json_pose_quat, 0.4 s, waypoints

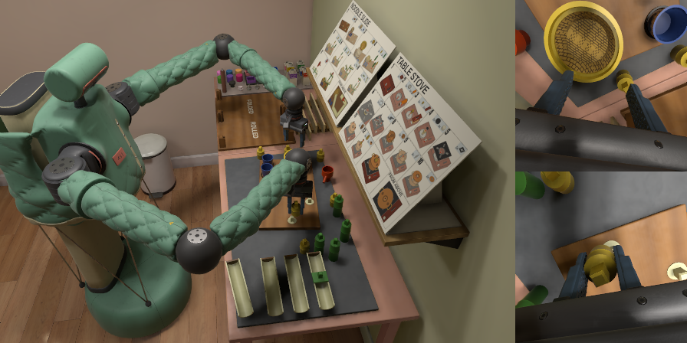R 808 -130 99, -1 -20 -98, -100 7 0, 32. L 804 228 150, 3 1 -100, -82 57 -2, 70. Camera 770 -1113 1155, -7 75 -66, 100 6 -4
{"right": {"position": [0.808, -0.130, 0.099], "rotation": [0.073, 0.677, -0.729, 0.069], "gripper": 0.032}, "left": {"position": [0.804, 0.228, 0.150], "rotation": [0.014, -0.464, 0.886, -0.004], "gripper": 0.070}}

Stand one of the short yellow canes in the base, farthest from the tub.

{"right": {"position": [0.795, -0.121, 0.086], "rotation": [0.079, 0.635, -0.766, 0.066], "gripper": 0.022}, "left": {"position": [0.787, 0.274, 0.129], "rotation": [0.007, -0.591, 0.807, -0.001]}}
